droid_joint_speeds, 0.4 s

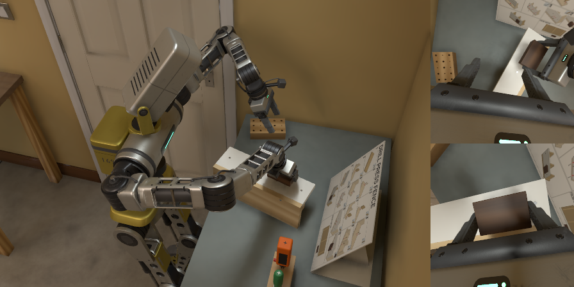R joints 104 0 -113 81 -72 45 2, 458 136 186, 12 41 -91, 96 -29 0, 90. L joints 117 69 -95 131 -92 87 62, 397 249 319, 43 0 -90, 1 -100 0, 82. Torso joints 468. Base. Camera 598 -909 1445, -24 65 -73, 96 29 -5

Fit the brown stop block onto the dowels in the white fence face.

[-0.07, -0.02, -0.05, -0.02, -0.05, -0.06, 0.01, 0.28, 0.00, 0.00, 0.00, 0.00, 0.00, 0.00, 0.00, 0.25, 0.000, 0.000, 0.000, 0.000]
